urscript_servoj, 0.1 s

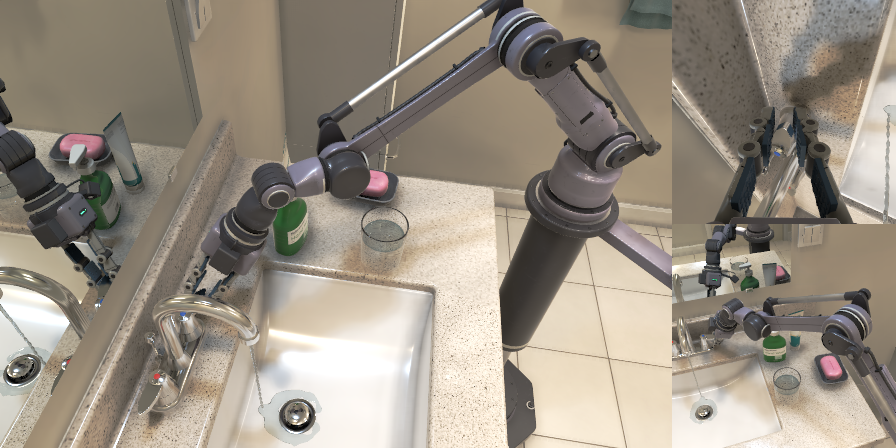R joints 16 46 120 -1 57 -54, 675 -192 52, 52 -16 -84, -50 74 -45, 19. Camera 799 312 751, -41 -54 -74, -81 59 2
servoj([0.2708, 0.8040, 2.1010, -0.0217, 0.9943, -0.9441])
rq_move(209)

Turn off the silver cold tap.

servoj([0.3114, 0.8299, 2.0776, 0.1090, 1.0031, -1.1843])
rq_move(234)
